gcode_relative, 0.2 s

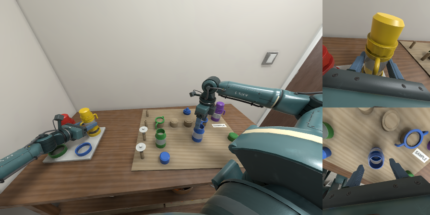R 333 -464 954, 0 0 -100, 23 -97 0, 72. L 718 22 913, 62 -73 -31, -76 -64 -1, 57. Base. Head -35 34. Camera 102 -51 1334, 68 -47 -56, -57 -82 0

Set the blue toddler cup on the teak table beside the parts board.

T1 G91 G1 X-0.5 Y0.0 Z-0.1
T2 G91 G1 X-0.4 Y0.2 Z-0.2 A0.0 B0.0 C0.0 S47.6
